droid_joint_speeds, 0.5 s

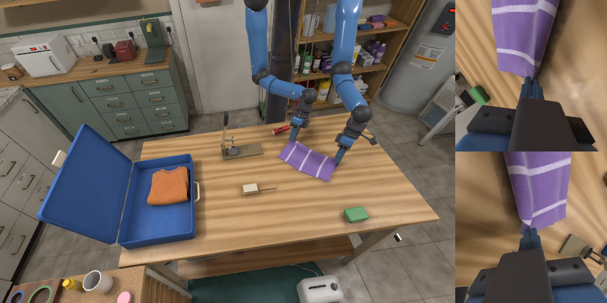R joints -30 1 100 -23 -96 -15, 454 -100 40, 27 -30 -91, 61 -68 40, 3. L joints -11 22 72 14 -75 -128, 625 55 41, 28 -30 -91, -62 67 -41, 4. Torso joints 777. Base. Camera 1167 -462 837, -66 2 -75, 13 99 -8

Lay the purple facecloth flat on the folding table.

[-0.10, -0.02, -0.07, -0.01, 0.05, 0.13, 0.99, 0.05, -0.09, 0.03, 0.02, 0.05, -0.07, 0.99, 0.000, 0.000, 0.000, 0.000]
